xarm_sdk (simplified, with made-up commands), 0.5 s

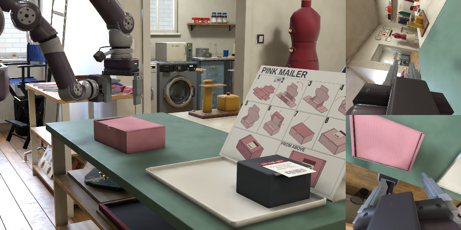R 476 -82 164, 0 -1 -100, 50 -87 1, 94. L 601 222 167, 92 39 -1, -1 -1 -100, 30. Base. Camera -117 -1265 357, 54 82 -18, 84 -55 0
right.set_servo_cartesian([475.5, -81.8, 164.1, 179.6, 0.0, 30.1])
right.set_gripper_position(850)
left.set_servo_cartesian([601.5, 222.0, 167.0, -90.8, -0.1, -67.1])
left.set_gripper_position(270)
base.move(0.0, 0.0, 0.0)

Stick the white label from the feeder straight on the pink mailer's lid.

right.set_servo_cartesian([475.7, -85.5, 163.6, 179.7, 0.0, 30.1])
left.set_servo_cartesian([601.6, 218.3, 167.6, -90.7, 0.1, -67.0])
base.move(1.2, -74.6, -3.5)
